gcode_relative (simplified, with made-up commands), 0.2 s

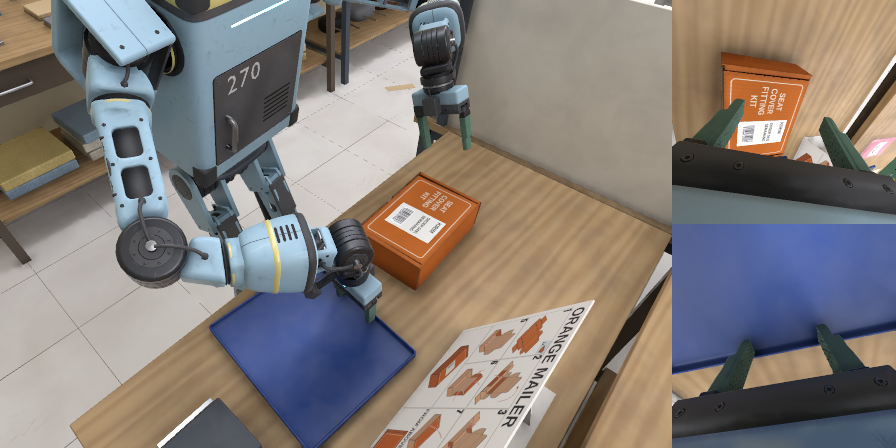R 456 -171 798, 2 12 -99, -98 22 1, 76. L 450 195 984, 39 -12 -91, 91 -7 40, 90. Base. Camera 720 -615 1582, -40 56 -73, 82 58 0

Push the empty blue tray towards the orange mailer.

T1 G91 G1 X7.6 Y31.5 Z0.0 A-0.1 B0.1 C-1.4 S75.7
